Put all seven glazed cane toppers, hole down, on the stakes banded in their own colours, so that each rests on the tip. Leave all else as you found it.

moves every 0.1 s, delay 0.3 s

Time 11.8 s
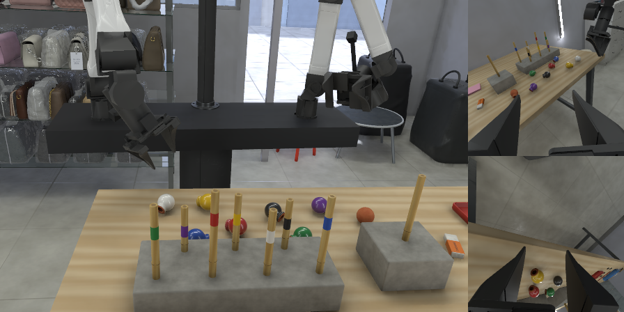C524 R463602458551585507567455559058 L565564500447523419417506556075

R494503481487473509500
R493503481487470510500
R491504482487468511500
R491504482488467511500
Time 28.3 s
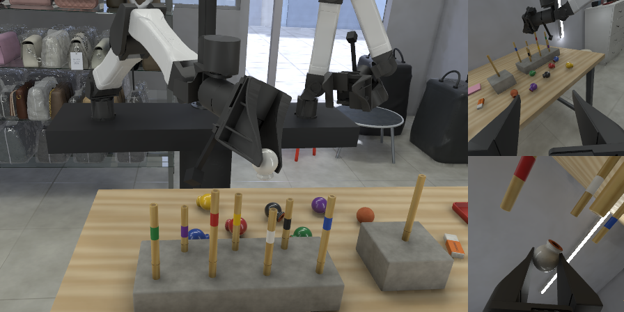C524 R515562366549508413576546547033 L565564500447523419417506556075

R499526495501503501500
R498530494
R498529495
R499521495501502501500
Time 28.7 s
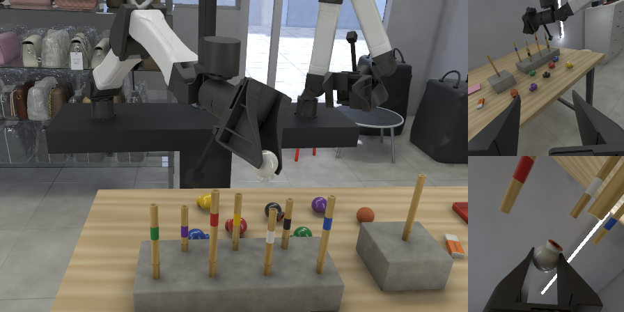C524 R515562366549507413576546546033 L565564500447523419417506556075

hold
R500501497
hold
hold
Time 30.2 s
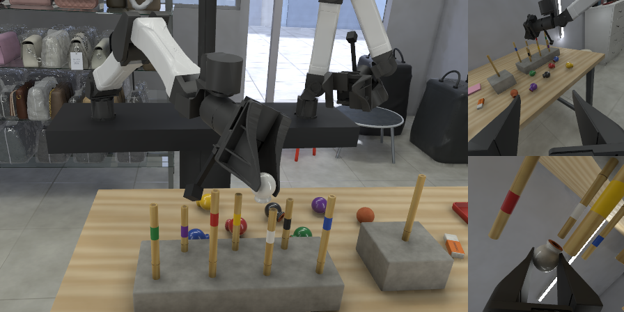C524 R515571365548512413575547547033 L565564500447523419417506556075

R506521496498498498500
hold
R506521498
hold
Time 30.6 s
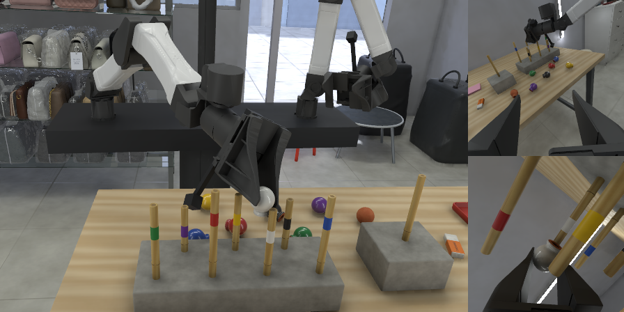C524 R515576365548514413574547548033 L565564500447523419417506556075

hold
R504519498500499500500
R502519497500500500500
R502524497
R502529498501500501500
R502530498
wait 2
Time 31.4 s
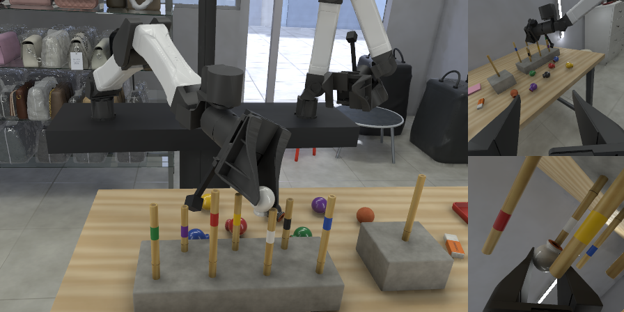C524 R515575364547512412575547547033 L565564500447523419417506556075

R502511498499499500500
R502492499498499498500
R502471499495499497500
R502453500494499496500
R501444500493499495500
R501438501492499494500
R501437500
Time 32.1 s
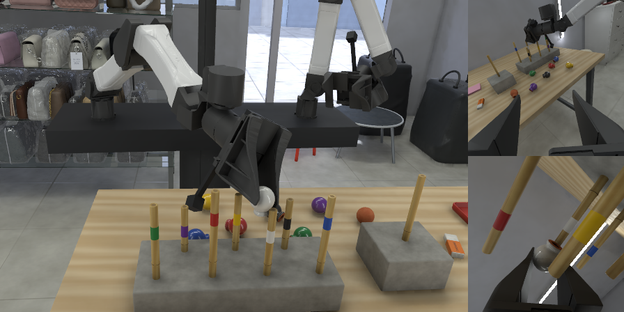C524 R515575364546511412576547545033 L565564500447523419417506556075

hold
hold
hold
hold
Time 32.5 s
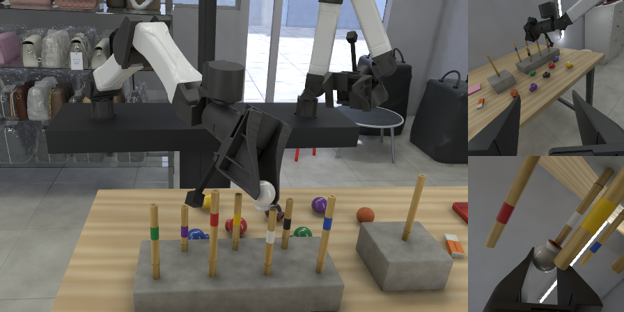C524 R515571364546510412576547545033 L565564500447523419417506556075

R501466501
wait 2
R502489500498499499500
R504509500501498500500
R503516500501498501500
R503519500502498501500
R503523500
R503526500503498502500
R503530500
R502532499
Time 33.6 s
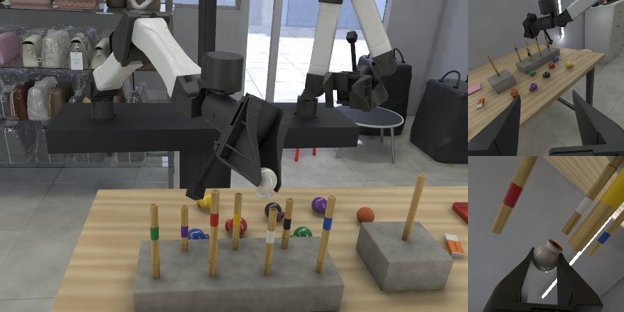C524 R515568364546508412577546544033 L565564500447523419417506556075

R503532498
R504531497501498500500
R504530497
R504533498
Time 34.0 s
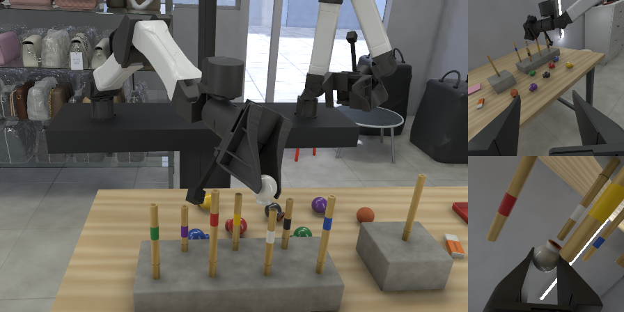C524 R515571364547510412576547545033 L565564500447523419417506556075

R504534498501498500500
hold
hold
hold
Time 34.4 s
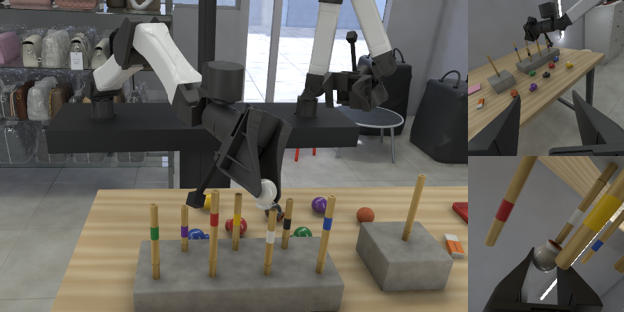C524 R515572364547508412577546544033 L565564500447523419417506556075

R501516502503499502500
R501497502500499500500
R501478501497500498500
R500460500495500496500
R500453500494500496500
R499449500493500495500
R499449501
hold
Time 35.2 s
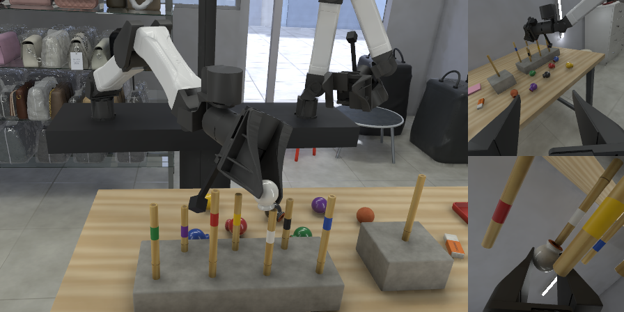C524 R516572363547504412578546543033 L565564500447523419417506556075

hold
hold
hold
hold
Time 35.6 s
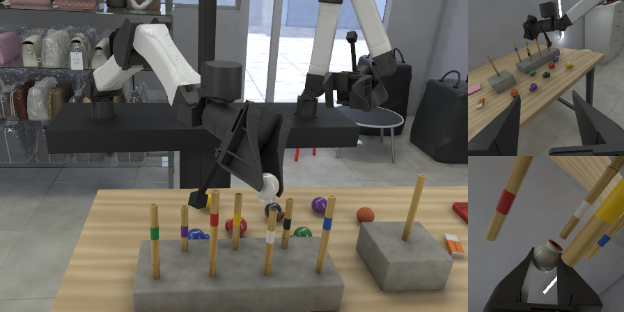C524 R516568363547503412578546543033 L565564500447523419417506556075

R500472503499499500500
R500476506503498502500
R499477506
R499475506503498502500
hold
R501471503
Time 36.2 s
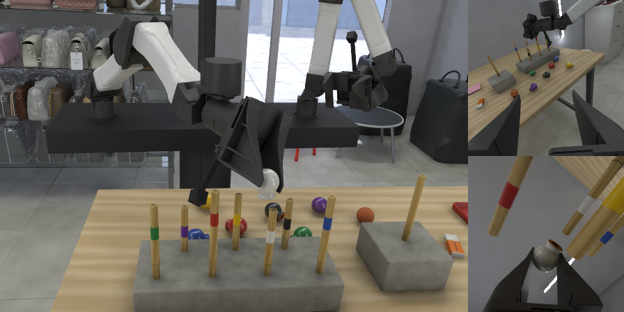C524 R516568363547503412578546543033 L565564500447523419417506556075

hold
hold
R503476501
R503484500497498498500
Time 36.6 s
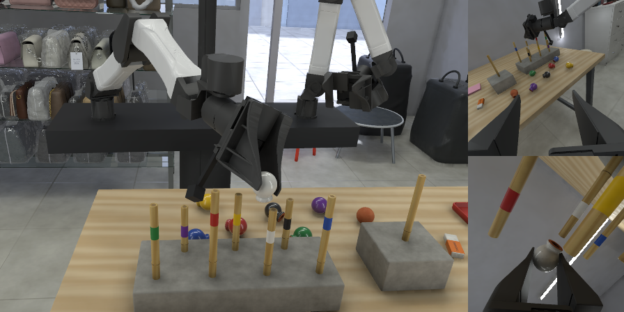C524 R515569364547509412576547545033 L565564500447523419417506556075

R503496499498498499500
R503507499500498500500
R503512499
R503516499501499501500
R503520499
R503524498502499501500
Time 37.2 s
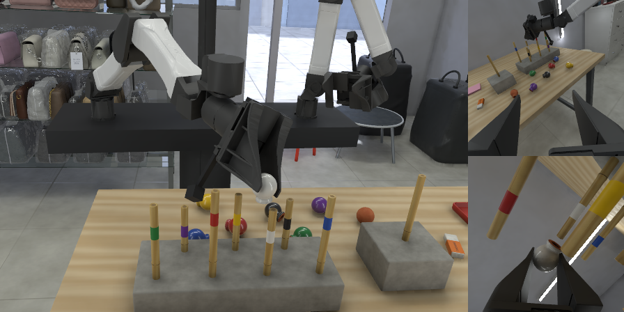C524 R515570365547511413575547546033 L565564500447523419417506556075

R504527497501499500500
R505528497499498499500
R505526497
R505522497498498498500
R505523497
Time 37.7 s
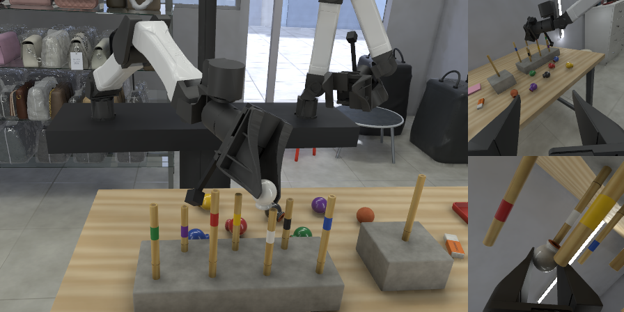C524 R516574365547512413575547547033 L565564500447523419417506556075

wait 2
R503520498500499500500
R502520498500500500500
R502524498
R501529498501500501500
R501530498
hold
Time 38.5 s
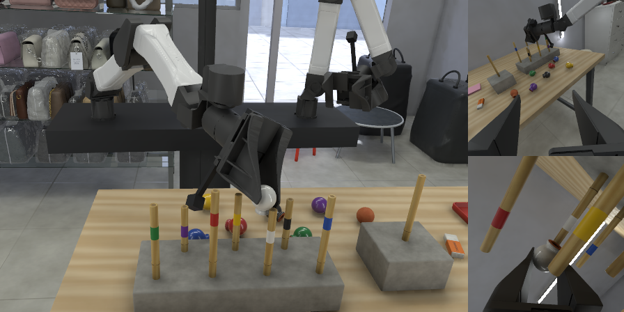C524 R516575364547511412575547546033 L565564500447523419417506556075

hold
R502511498500499500500
R503492498498499498500
R503471499496499497500
R502453500494499496500
R501443501493499495500
R501437501492499494500
R501437501
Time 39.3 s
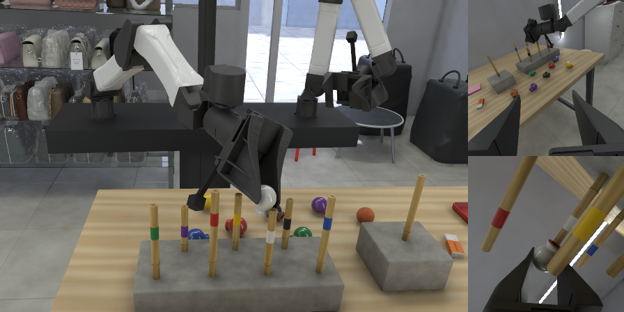C524 R515575364546511412576547545033 L565564500447523419417506556075

R501439500
hold
R501455500
hold
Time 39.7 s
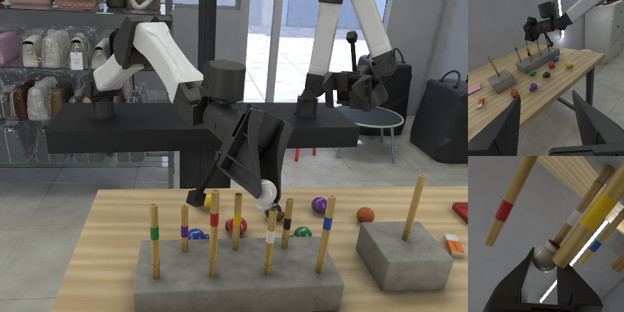C524 R515571364546509412576547544033 L565564500447523419417506556075

hold
R502490500498500499500
R502510499500500501500
R502517498501500501500
R501520498502500501500
R500523498502500502500
R500527498
R500527498503500502500
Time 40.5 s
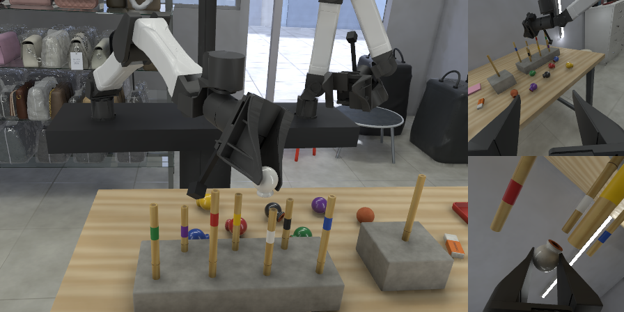C524 R515567364546507411577547544033 L565564500447523419417506556075

R501527498
R503526497501499501500
R505526497500498500500
R505528497
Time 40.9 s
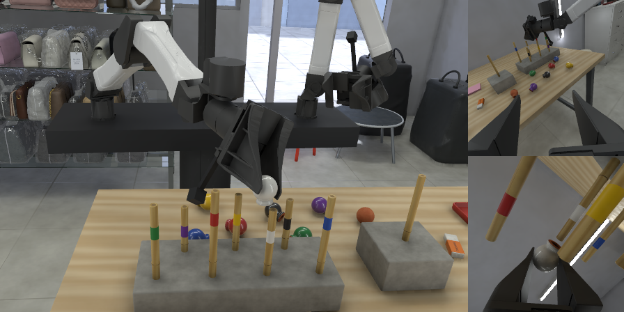C524 R515571364546509411576547544033 L565564500447523419417506556075

R505532498501498500500
hold
R504533499
hold
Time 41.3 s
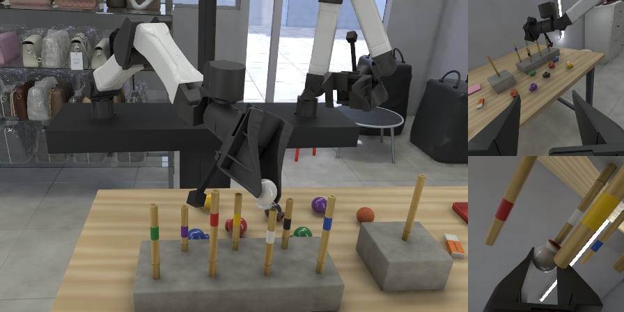C524 R516572364545509411577547544033 L565564500447523419417506556075

hold
R502515501502498502500
R501496501500499500500
R500476501497499498500
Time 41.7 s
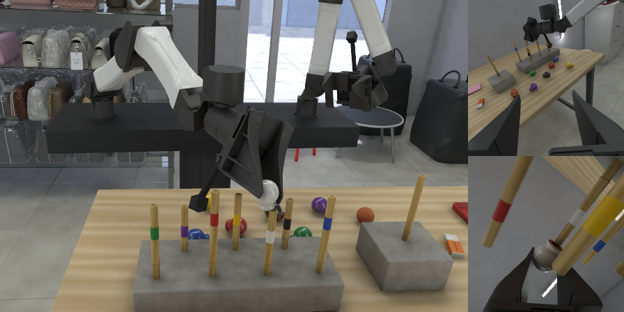C524 R516572363546505411578546543033 L565564500447523419417506556075

R500458501495500496500
R500451501494500496500
R500447501493500495500
R500447501
R500449501
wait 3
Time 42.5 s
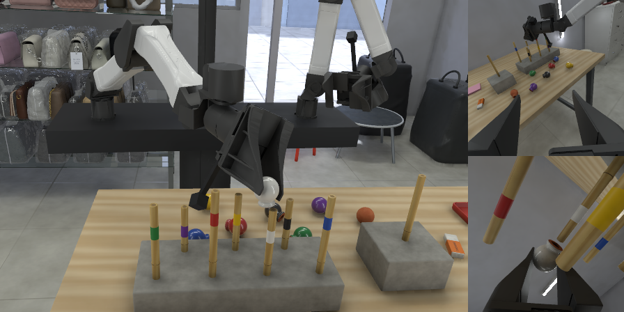C524 R516570363546504411578546542033 L565564500447523419417506556075

hold
R500470503499499499500
R499475505502498502500
R499476506503498502500
hold
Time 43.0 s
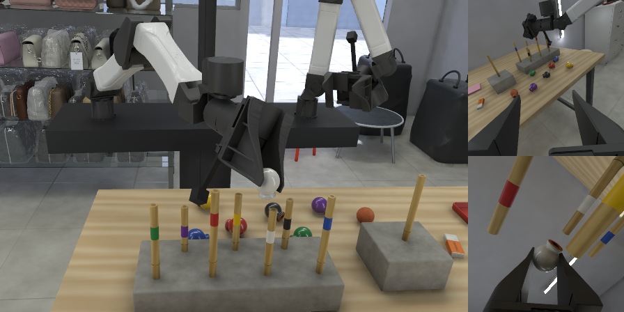C524 R516567363546502411579546541033 L565564500447523419417506556075

R501471504
hold
hold
hold
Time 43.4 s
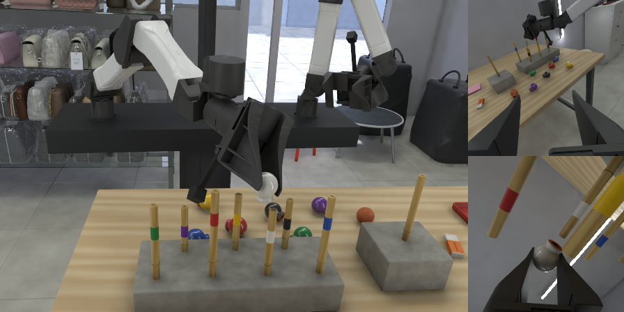C524 R515569364546508411577547544033 L565564500447523419417506556075

R503477501497498498500
R504486500497498498500
R504498499499498499500
R504509499500498500500
R504513499
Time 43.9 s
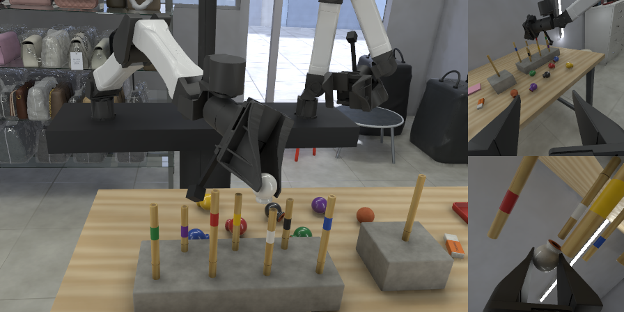C524 R515570365546510412576547545033 L565564500447523419417506556075

R504517499501499501500
R503521499502499501500
R503525499
R504526498501499500500
R505526497499498499500
R505525497
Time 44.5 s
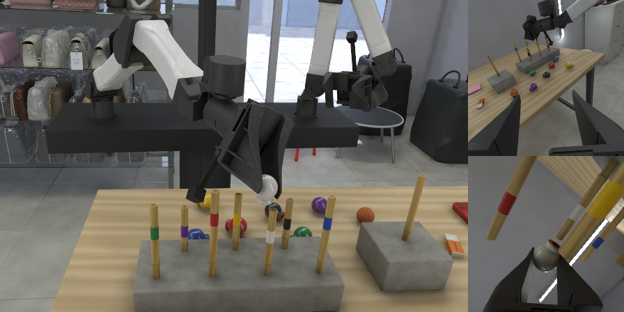C524 R516571365546511412576547545033 L565564500447523419417506556075

R505523497498498499500
R506524497499498499500
hold
hold
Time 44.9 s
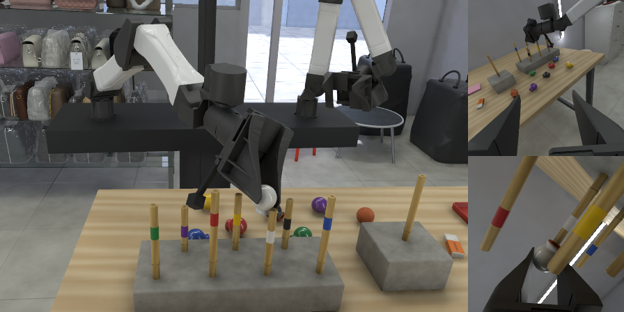C524 R516575364546512412575547546033 L565564500447523419417506556075

R504522498500499500500
R502521498500499500500
R502526498501499501500
R502531499
R502532499502499501500
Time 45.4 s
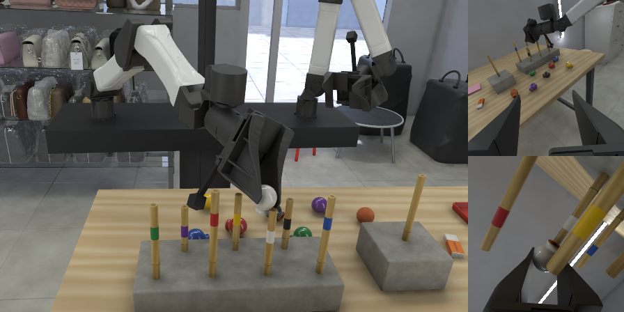C524 R516575364545511411576547545033 L565564500447523419417506556075

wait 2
R503512499500499500500
R502492499498499498500
R502472501496499497500
R501455501494499495500
R501446502493499495500
R500439502492499494500
R501439502
hold
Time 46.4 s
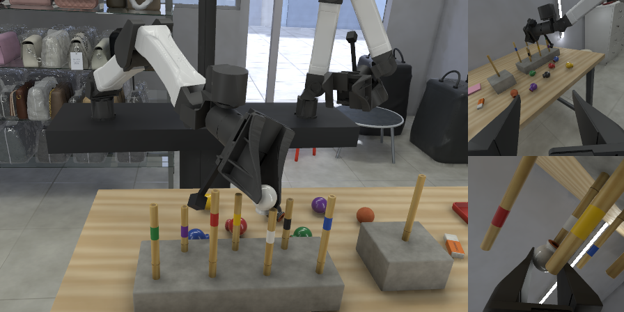C524 R515575364544511411576547544033 L565564500447523419417506556075

hold
R501464501
hold
hold
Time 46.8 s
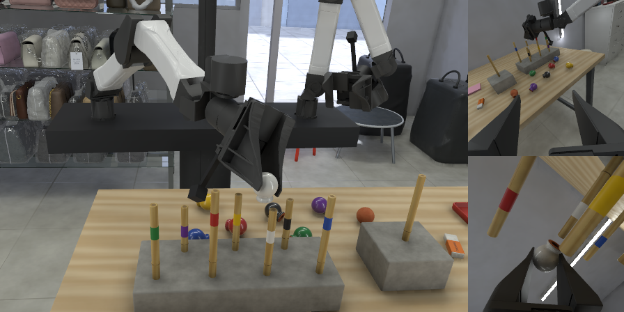C524 R515568364544507411577547542033 L565564500447523419417506556075

R502495500499500499500
R502513499501500501500
R502517499
R502518499
hold
R501517499501500501500
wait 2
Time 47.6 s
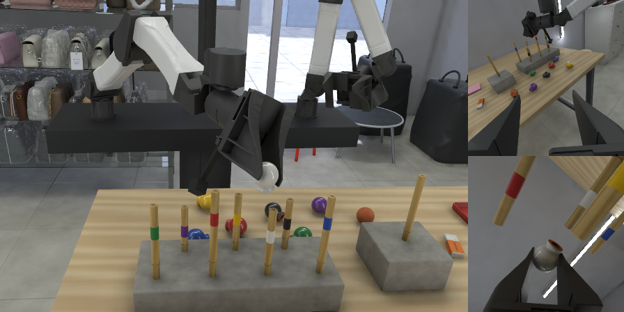C524 R515566365544506411578547542033 L565564500447523419417506556075

R502513499501500501500
R502515499
R502517499
R501520499502500501500
R501523498502500502500
R501526498502500502500
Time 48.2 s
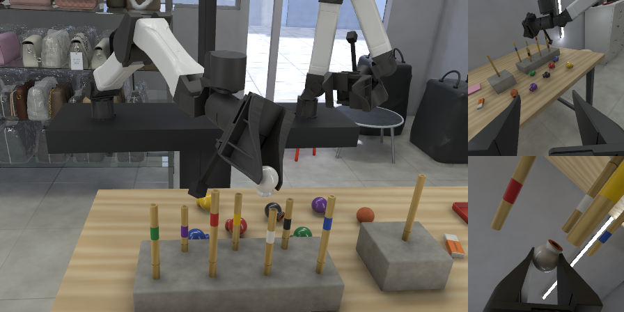C524 R516567365544507411577547542033 L565564500447523419417506556075

R501527498503500502500
R501528499
R503527497500499500500
R506525496498498498500
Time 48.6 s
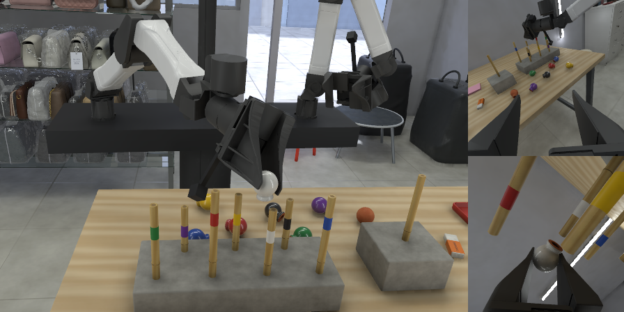C524 R516570365544508411577547543033 L565564500447523419417506556075

R506524496
R507524496
hold
R507524497
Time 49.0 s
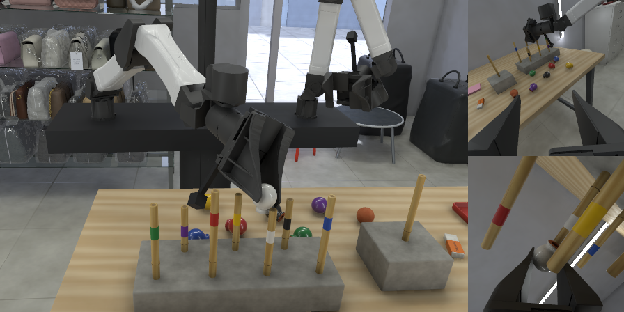C524 R516575364544511411576548543033 L565564500447523419417506556075

hold
hold
R504523498500498500500
R502522497500499500500
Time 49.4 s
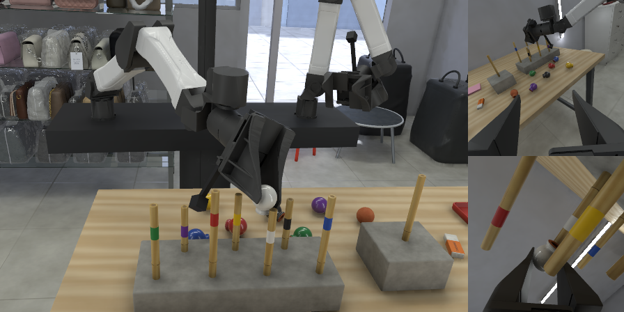C524 R516575364543508410578547541033 L565564500447523419417506556075

R502527497500500500500
R502532497501499500500
R502533497
hold
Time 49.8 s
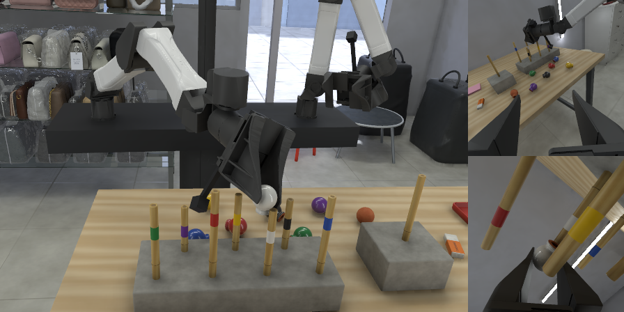C524 R516575364542508410578548540033 L565564500447523419417506556075

R502533497
hold
R502530498
R502514498501498500500
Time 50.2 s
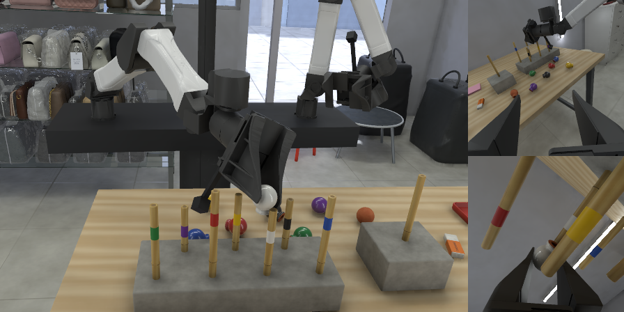C524 R516575364541506409579547539033 L565564500447523419417506556075

R501494498498499499500
R501474499496499497500
R501455499494499496500
R501445500493499495500
R501438500492498494500
R501438500
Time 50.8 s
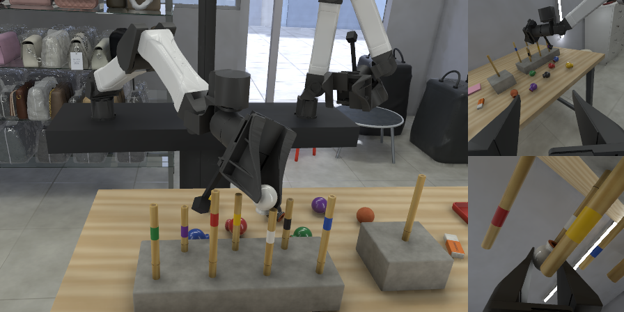C524 R515575364540506408580548537033 L565564500447523419417506556075

hold
hold
hold
R500460500
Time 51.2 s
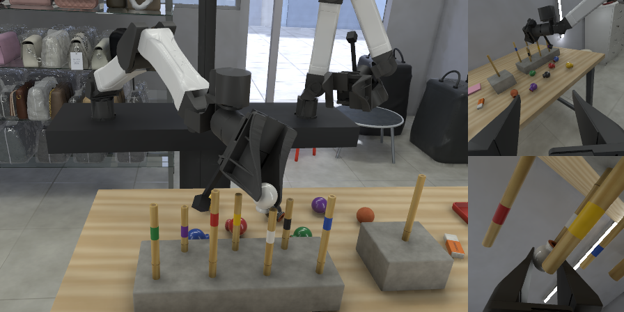C524 R515573364540505408580548537033 L565564500447523419417506556075

hold
hold
R503488498500496501500
R506508496504492506500
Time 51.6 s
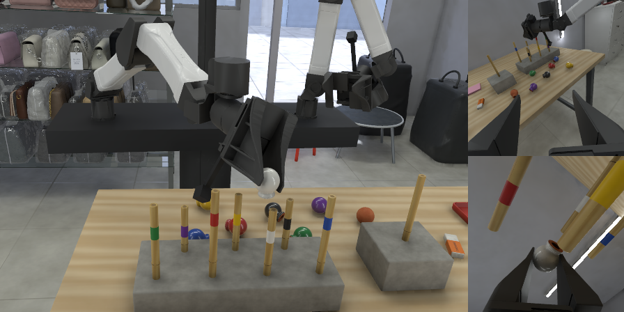C524 R516568364540503409580547537033 L565564500447523419417506556075

R507513494506490508500
R506510493506488508500
R504506492504490506500
R502508494503492505500
R501512496
hold
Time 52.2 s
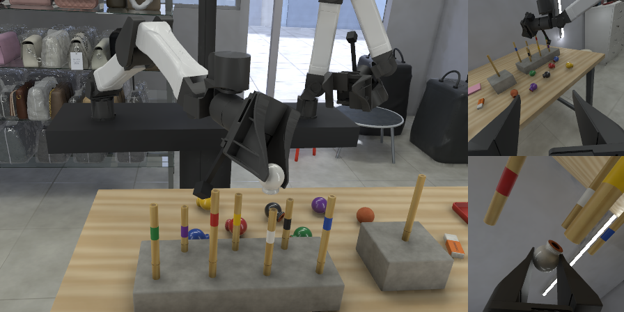C524 R517568363545506411577548542033 L565564500447523419417506556075

hold
hold
hold
hold
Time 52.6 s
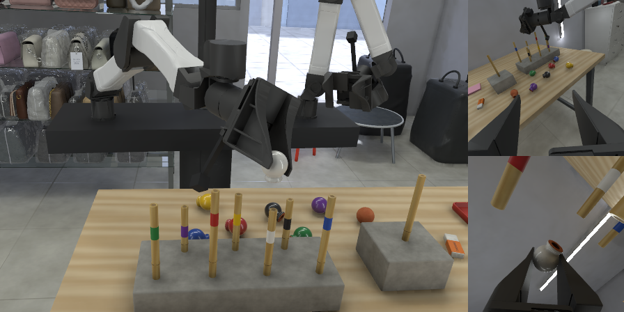C524 R518569362549510413573550547033 L565564500447523419417506556075

R500517499502499502500
R501524500503500502500
R501528500
hold
hold
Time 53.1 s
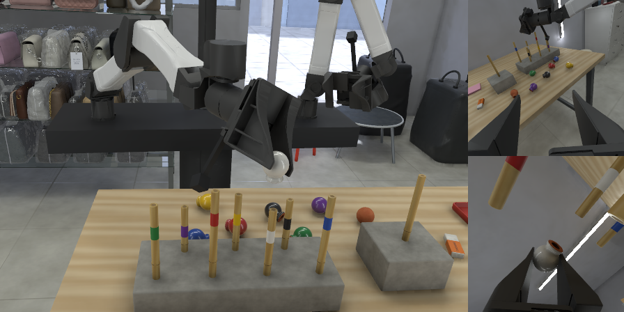C524 R518565362550507414573550546033 L565564500447523419417506556075

hold
hold
hold
R501514498500500500500
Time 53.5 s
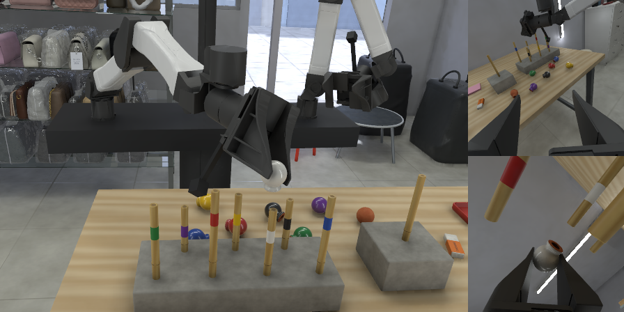C524 R519565362550507414573549546033 L565564500447523419417506556075

R503509497498500499500
R502509496497501498500
R501508495
hold
R500514496498502499500
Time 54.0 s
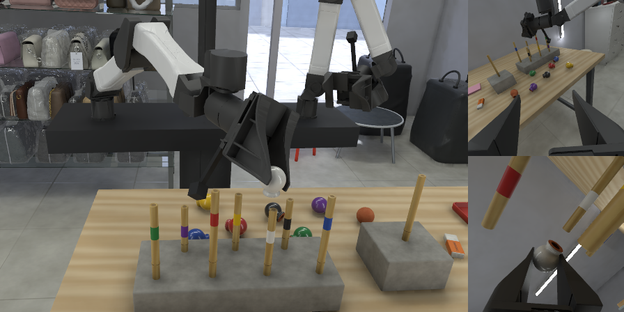C524 R519568362550509414573550547033 L565564500447523419417506556075

hold
hold
hold
hold
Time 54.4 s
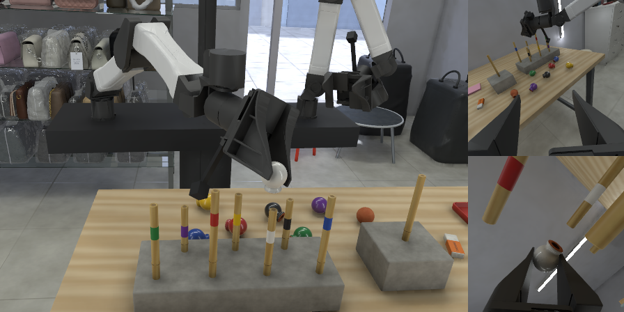C524 R519565361550505413574549545033 L565564500447523419417506556075

R499522497
R499526497
R499530496
R499535497
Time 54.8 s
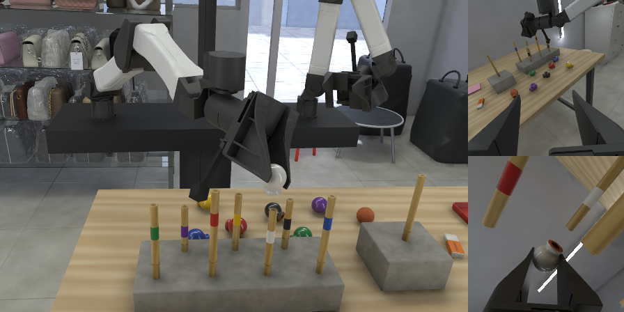C524 R519565361550504413575549545033 L565564500447523419417506556075

R499531497501501501500
R499527498
hold
R499514498500501500500
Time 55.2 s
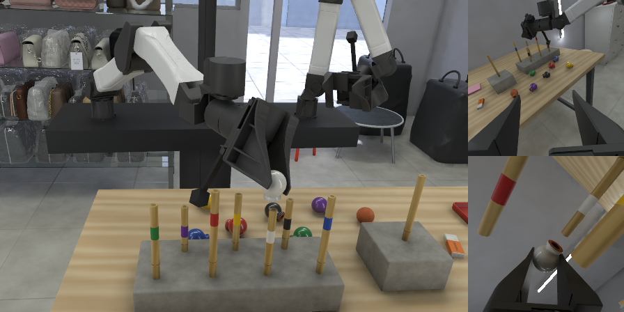C524 R519567361550503413575549545033 L565564500447523419417506556075

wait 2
R500510497498501499500
R501511496
R501513496
R500512496
